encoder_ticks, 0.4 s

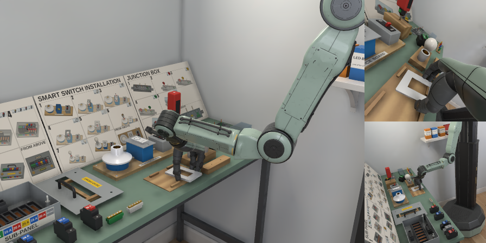R joints 13 13 84 -38 -105 102, 495 -227 823, 2 -3 -100, -53 -85 2, 69, tips 19 12 149, 31 99 150, 8 100 150, -13 48 73. Torso joints 721. Base. Camera 292 1089 1518, 16 -92 -35, -98 -17 2
2195,2196,2998,1618,850,3208,69,19,12,149,31,99,150,8,100,150,-13,48,73,721,0,0,2048

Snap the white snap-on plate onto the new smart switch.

2188,2187,3023,1612,854,3218,54,20,22,148,31,92,150,8,94,149,-14,50,68,721,0,0,2048
